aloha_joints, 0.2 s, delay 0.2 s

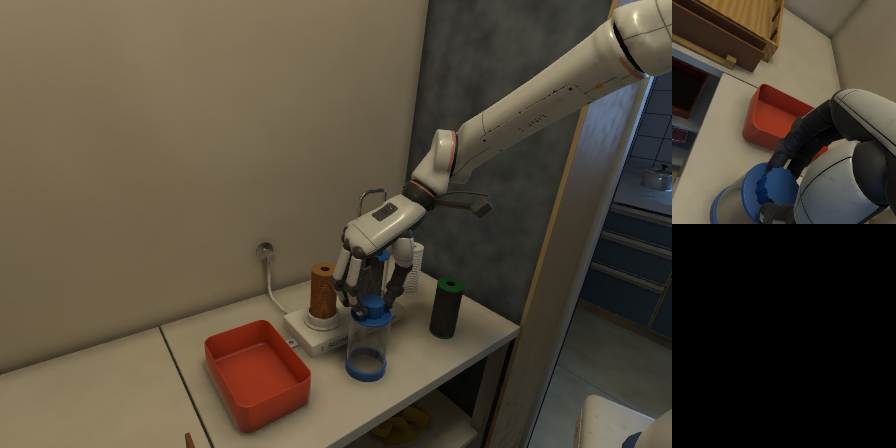R joints 21 8 119 30 62 -122, 529 -36 952, 0 1 -100, 58 82 0, 36, tips 21 36 176, 34 93 178, 9 94 178, -15 61 79, -32 59 72. Torso joints 497. Base. Camera 271 488 1326, 51 -78 -37, -82 -57 6
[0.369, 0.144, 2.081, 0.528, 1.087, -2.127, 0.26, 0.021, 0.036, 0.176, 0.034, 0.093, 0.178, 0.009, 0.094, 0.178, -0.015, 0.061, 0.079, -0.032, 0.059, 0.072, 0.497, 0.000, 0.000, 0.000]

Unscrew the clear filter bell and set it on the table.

[0.368, 0.134, 2.086, 0.529, 1.080, -2.109, 0.31, 0.021, 0.033, 0.177, 0.034, 0.097, 0.178, 0.009, 0.098, 0.178, -0.014, 0.061, 0.079, -0.031, 0.059, 0.073, 0.496, 0.000, 0.000, 0.000]
